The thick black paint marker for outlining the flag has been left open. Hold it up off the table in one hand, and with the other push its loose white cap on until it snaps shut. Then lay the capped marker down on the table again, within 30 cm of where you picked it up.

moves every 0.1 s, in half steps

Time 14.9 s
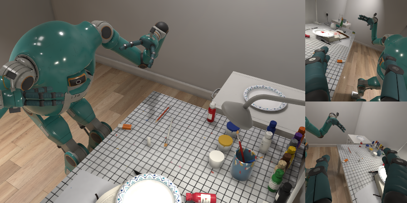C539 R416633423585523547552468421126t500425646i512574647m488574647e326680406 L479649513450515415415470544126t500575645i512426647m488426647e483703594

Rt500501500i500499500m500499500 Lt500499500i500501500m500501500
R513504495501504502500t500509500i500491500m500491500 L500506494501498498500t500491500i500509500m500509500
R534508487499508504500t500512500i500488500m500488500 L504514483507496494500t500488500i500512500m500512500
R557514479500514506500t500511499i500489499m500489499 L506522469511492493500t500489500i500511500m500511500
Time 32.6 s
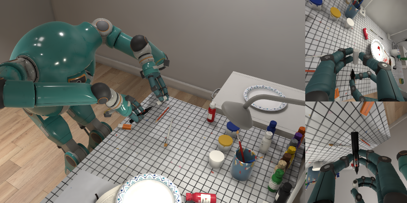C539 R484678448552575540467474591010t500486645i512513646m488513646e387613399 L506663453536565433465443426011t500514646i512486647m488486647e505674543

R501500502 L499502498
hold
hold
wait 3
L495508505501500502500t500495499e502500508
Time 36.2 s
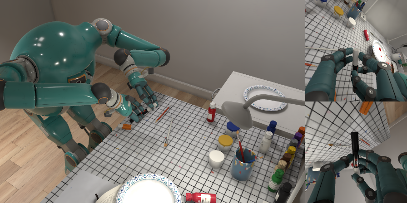C539 R484678448552575541467473591008t500487645i512512646m488512646e387614398 L496672454550555434467442426009t500512645i512486647m488486646e508670546

R506494500t500528484 L494504500t500470482m500524489e504486501
R509492502m500478489 L491508498i500525488e501492498
R511490501 L489510499
R513488503 L485510498m500525488
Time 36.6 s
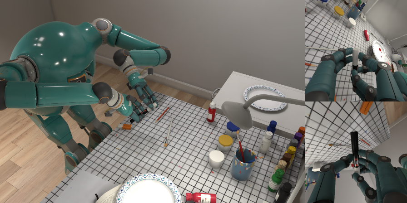C539 R485678448551576541467473591008t500487644i512512646m488512646e388614399 L496672453551555434467441426008t500512645i512486647m488486646e508668546

R515486502 L483510498
R515484502 L483512498
R515484502
L483512496
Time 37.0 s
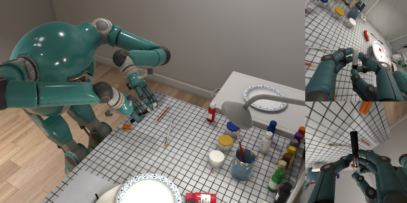C539 R485678448551576541467473591008t500487645i512511646m488512646e389614399 L496672454552555434467442426008t500512645i512486647m488486646e508669546

hold
hold
hold
R511486501 L487508499
R508490500 L489506499
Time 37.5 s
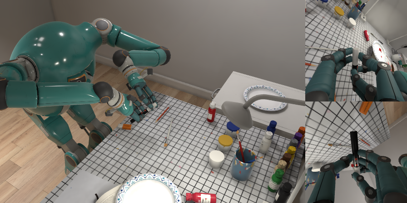C539 R485678448551576541467473591008t500487645i512511646m488512646e388614399 L496672453551555434467442426008t500512645i512486647m488486646e508669546

R504494499 L494502500
R499496498 L498500501
R498498499 L500500500
L502500499
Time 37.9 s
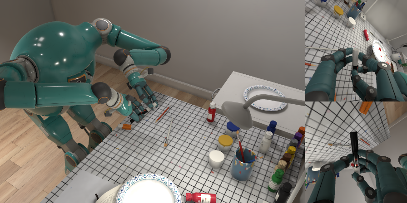C539 R484678448552575541467473591008t500487645i512511646m488512646e387614399 L496672453550555433467441426008t500512645i512486647m488486646e508668546

R499500498 L502500501
hold
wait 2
L502500499
R498502499
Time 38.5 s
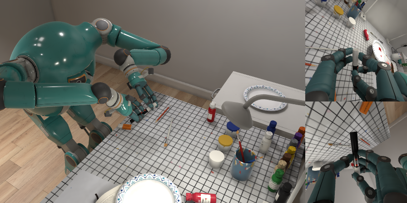C539 R484678448552575541467473591008t500487645i512511646m488512646e387614399 L496672453550556433467441426008t500512645i512486647m488487646e509668547

L502498501
L502498501
hold
hold
Rt500525487i500482492m500480491 Lt500485493i500513495m500513495
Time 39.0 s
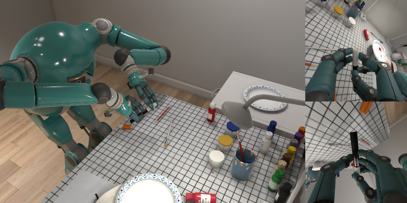C539 R484678448553575541467474591008t500487645i512511646m488512646e387614399 L496672453550556433467442426008t500512645i512486647m488487646e509668547

Rt500522488i500484492m500483492 Lt500501500i500501500m500501500
Rt500520490i500485494m500484493 Lt500501500i500499500m500499500
Rt500519491i500486494m500485494 Lt500502500i500497500m500497500
Rt500518491i500487494m500486494 Lt500502500i500496500m500496500
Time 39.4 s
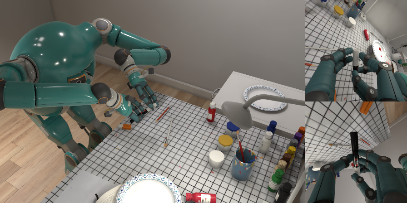C539 R484678448552575541467473591009t500487645i512512646m488512646e387614398 L496672454550556434467442426013t500515645i512484647m488485647e509668547

Rt500517492i500487495 Lt500508500i500492500m500492500
Rm500487494 Lt500510500
Ri500488495 Lt500507500i500495499
Rt500516493 Lm500497500
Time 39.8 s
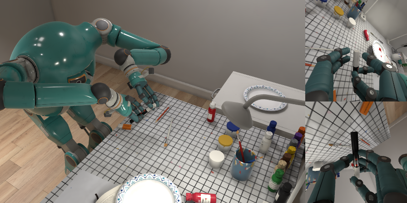C539 R484678448552575541467473591009t500487645i512512646m488512646e387614398 L496672454550556434467442426029t500524645i512477647m488478647e509668547

Rm500487495 Lt500501500
L494494508t500504500i500496500m500496500
Rm500488495 L487484520e505484503
L479474539503500503500t500506500i500494500m500494500e514456513
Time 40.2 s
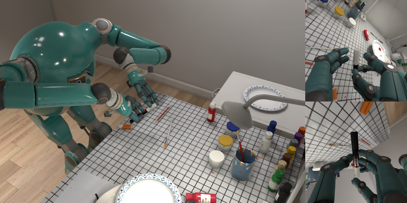C539 R484678448552575541467473591009t500486645i512512646m488512646e387614398 L495670456550555434467442426036t500527645i512474646m488474647e509667547

L477466556508500506500m500496500e521436524
R492502494497500505500 L482464567513502511500t500507500i500493500m500493500e522430536
R483508482490500511500 L494470572519502516500t500506500i500493500m500493500e518428547
R471512466486498516500 L503480565519502518500t500507500i500493500m500493500e514446552
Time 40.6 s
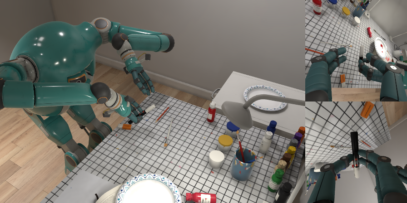C539 R482679446550578539468475591009t500486645i512512646m488513646e387613399 L491663469545565438470446421050t500534645i512467646m488467647e513653555

R459518453481496522500 L509488551519502518500t500510500i500490500m500490500
R452524444478496526500 L511494534516502514500t500507500i500493500m500493500
R450528443476498527500 L510496524511502510500t500512500i500487500m500487500
R450532443476498527500 L508498514508500506500t500510500
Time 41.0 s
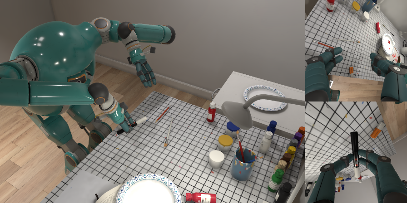C539 R474683436536589529469482594009t500486645i512512646m488513646e384611399 L493662477538575445474452416067t500542645i512459647m488459647e515648562

R450536445476496527500e502498501
R455544446476496527500e511504501 L500500500
R455554448477498529500e517504504
R462556456478498526500e522502507
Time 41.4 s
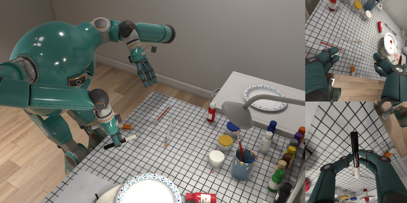C539 R461694423514598511470494595009t500486645i512512646m488513646e386611399 L493662479536577447475453415084t500551645i512450647m488450647e515647563

R471556468482498519500e524506506
R482550480488498511500e522508505
R491540490494498508500e517510502
R497526497e515512500
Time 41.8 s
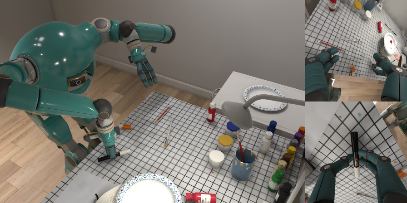C539 R457704418504600502469499595009t500486645i512512646m488513646e390613400 L493662479536577447475453415084t500551645i512450647m488450647e515647562

R498518499499500502500e508512498
R500510500498500501500e504506499
Re499504498
hold
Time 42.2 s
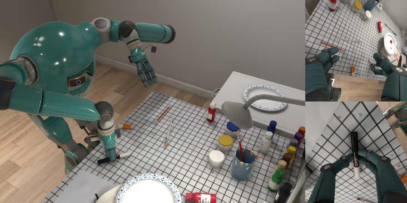C539 R456707417502600501469500595009t500486645i512512646m488513646e391614400 L493662479536577447475453415084t500551645i512450647m488450647e515647562

R500502500
hold
Rt500508497i500494498m500494498
Rt500501500i500499500m500499500
Rt500499500i500501500m500502500
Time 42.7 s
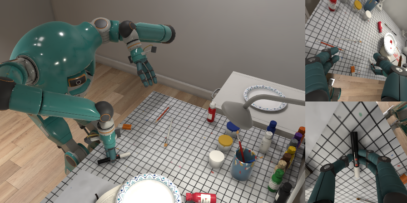C539 R456707417502600501469500595010t500485645i512512646m488513646e391614400 L493662479536577447475453415084t500551645i512450647m488450647e515648562

Rt500498500i500503500m500503500
Rt500497500i500504500m500504500
Rt500493500i500508500m500507500
Rt500492500
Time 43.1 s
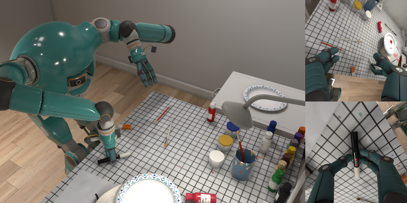C539 R456707417502600501469500595021t500480645i512518646m488519646e391615400 L493662479536577447475453415084t500551645i512450647m488450647e515648562

Rt500492500
Rt500494500m500502500
hold
R500492500t500499500
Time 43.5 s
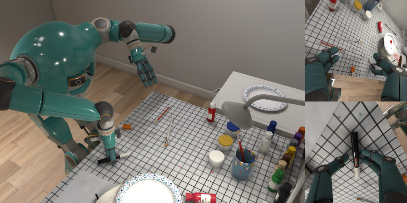C539 R456707417502600501469500595030t500474645i512521646m488521646e391615400 L493662479536577447475453415084t500551645i512450647m488450647e515647562

R500478500t500505499i500497500m500496499
R498460501499500496500t500505499i500498500m500497499
R497442503496500493500t500502500i500501500m500501500
R491428504493500487500t500492501i500510501m500511501
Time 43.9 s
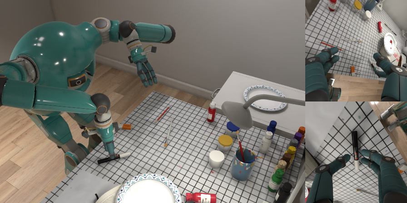C539 R456697418506600499469503595026t500477645i512521646m488520646e387611400 L493662479536577447475453415084t500551645i512450647m488450647e515647562

R486416508487502481500t500488501i500513501m500514501
R482416509483502475500t500493500i500508500m500509500e432480493
R482426509483500473500t500489500i500512500m500512500
R480440509482500472500t500488500i500513500m500512500
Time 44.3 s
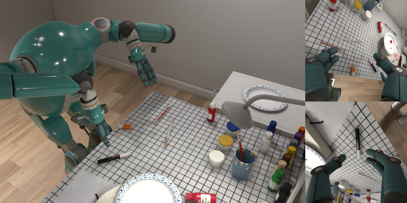C539 R453682419522597489471518594049t500467645i512532647m488533647e374607399 L493662479536577447475453415084t500551645i512450647m488450647e515648562

R480450511482500470500
R482458511484500471500m500506500
R486466508486502477500
R489476507489502482500
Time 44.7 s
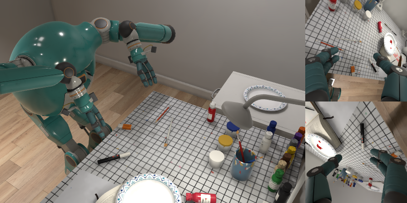C539 R449672421543587476478536591069t500457645i512542647m488542647e363607397 L493662479536577447475453415084t500551645i512450647m488450647e515648562

R491484506490500486500
R493490504494500491500
hold
hold
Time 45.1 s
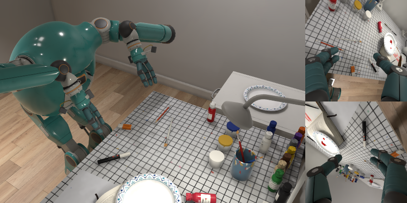C539 R448670422547584473480540589069t500456645i512543647m488543647e360608397 L493662479536577447475453415084t500551645i512450647m488450647e515648562

R502500499
hold
R500500500
hold
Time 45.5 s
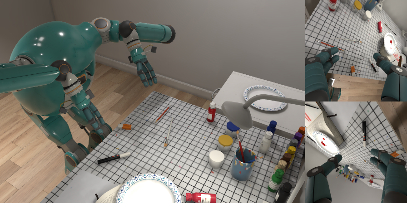C539 R448670422547584473480540589069t500456645i512543647m488543647e360608397 L493662479536577447475453415084t500551645i512450647m488450647e515647562

hold
hold
hold
hold
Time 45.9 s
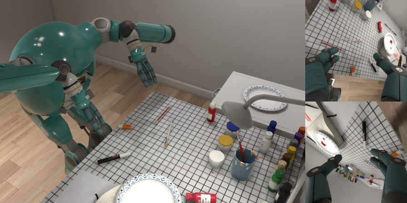C539 R448670422547584473480540589069t500456645i512543647m488543647e360608397 L493662479536577447475453415084t500551645i512450647m488450647e515647562

done
